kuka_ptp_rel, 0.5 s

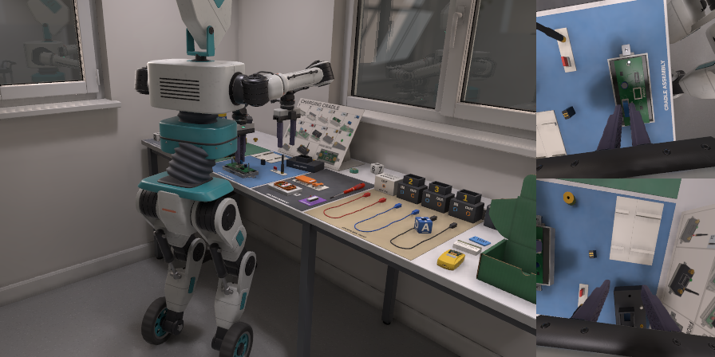R joints 100 30 -114 86 -80 72 -12, 513 -159 97, 0 0 -100, 91 -41 0, 64. L joints 78 11 -97 108 76 -85 -16, 328 -17 49, 0 0 -100, -91 41 0, 15. Torso joints 331. Base. Camera -1330 -955 614, 85 41 -32, 44 -90 2

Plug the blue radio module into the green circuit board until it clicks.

L: PTP_REL {A1 1.24, A2 -1.65, A3 2.01, A4 1.88, A5 0.42, A6 -3.56, A7 13.59}
L: GRIP(54.8)
